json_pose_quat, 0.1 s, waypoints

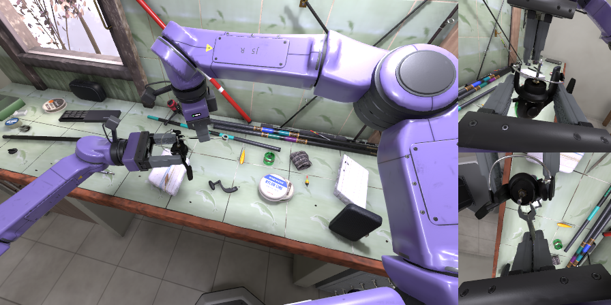R 495 -2 288, 2 -10 -99, 100 7 1, 7. L 487 69 255, -7 -100 0, -100 7 -1, 62. Base. Head -9 50. Camera 126 -11 658, 63 -10 -77, -15 -99 0
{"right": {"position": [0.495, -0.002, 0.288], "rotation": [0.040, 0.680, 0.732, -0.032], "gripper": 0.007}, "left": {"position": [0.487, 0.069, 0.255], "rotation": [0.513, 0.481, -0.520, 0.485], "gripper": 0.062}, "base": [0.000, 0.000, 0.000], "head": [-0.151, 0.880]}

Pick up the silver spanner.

{"right": {"position": [0.500, -0.078, 0.289], "gripper": 0.000}, "left": {"rotation": [0.514, 0.483, -0.516, 0.486], "gripper": 0.052}, "head": [-0.148, 0.878]}
